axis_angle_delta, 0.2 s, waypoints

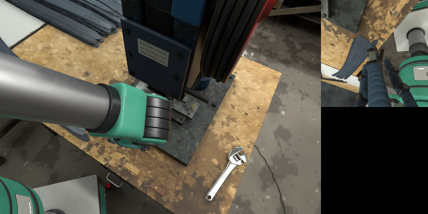R 498 170 282, -28 40 -87, 34 -81 -48, 46. Camera 555 -105 858, 15 49 -86, 97 -23 4

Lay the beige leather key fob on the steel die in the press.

position: 1.7 -2.5 -4.7; rotation: 0.72 0.22 0.66 6.0
